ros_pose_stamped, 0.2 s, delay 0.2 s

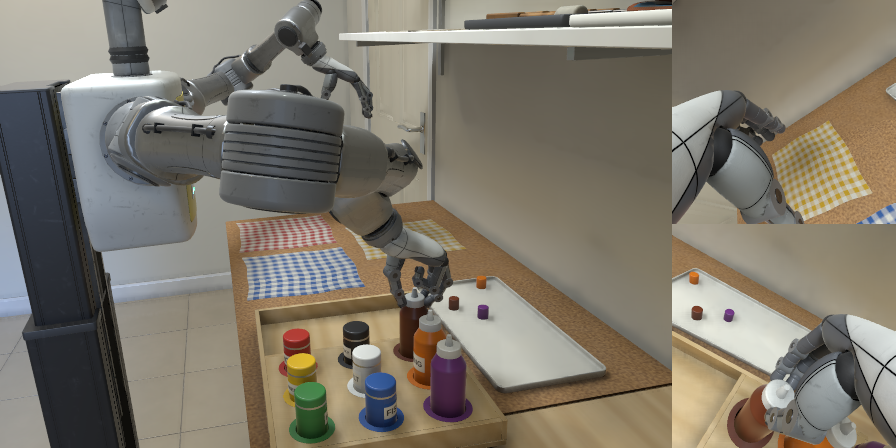R 467 -283 145, 2 16 -99, 100 -6 1, 25, tips 15 28 134, 26 69 136, 7 70 135, -11 46 60. L 514 291 373, 0 0 -100, -100 0 0, 104, tips 9 10 133, 25 -112 135, 6 -113 135, -11 -113 131. Base. Camera 135 -1095 568, 23 92 -32, 97 -26 -4
right_pose: {position: {x: 0.4671, y: -0.2831, z: 0.1451}, orientation: {x: -0.727, y: -0.682, z: -0.061, w: 0.053}}
right_gripper: {position: 0.0250}
right_thumb: {thumb_x: 0.0149, thumb_y: 0.0282, thumb_z: 0.1339}
right_index: {index_x: 0.0262, index_y: 0.0690, index_z: 0.1359}
right_middle: {middle_x: 0.0068, middle_y: 0.0697, middle_z: 0.1354}
right_ring: {ring_x: -0.0107, ring_y: 0.0464, ring_z: 0.0599}
left_pose: {position: {x: 0.5137, y: 0.2909, z: 0.3725}, orientation: {x: 0.707, y: -0.707, z: -0.001, w: 0.001}}
left_gripper: {position: 0.1037}
left_thumb: {thumb_x: 0.0088, thumb_y: 0.0099, thumb_z: 0.1331}
left_index: {index_x: 0.0249, index_y: -0.1125, index_z: 0.1348}
left_middle: {middle_x: 0.0065, middle_y: -0.1126, middle_z: 0.1353}
left_ring: {ring_x: -0.0114, ring_y: -0.1131, ring_z: 0.1313}
base: {forward: 0.0000, left: 0.0000, turn_left: 0.000}

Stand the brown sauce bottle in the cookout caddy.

right_pose: {position: {x: 0.4666, y: -0.2829, z: 0.1400}, orientation: {x: -0.727, y: -0.682, z: -0.061, w: 0.053}}
right_gripper: {position: 0.0102}
right_thumb: {thumb_x: 0.0179, thumb_y: 0.0532, thumb_z: 0.1259}
right_index: {index_x: 0.0237, index_y: 0.0549, index_z: 0.1316}
right_middle: {middle_x: 0.0058, middle_y: 0.0588, middle_z: 0.1311}
right_ring: {ring_x: -0.0107, ring_y: 0.0456, ring_z: 0.0605}
left_pose: {position: {x: 0.5136, y: 0.2910, z: 0.3725}, orientation: {x: 0.707, y: -0.707, z: 0.000, w: 0.001}}
base: {forward: -0.0001, left: 0.0000, turn_left: 0.000}
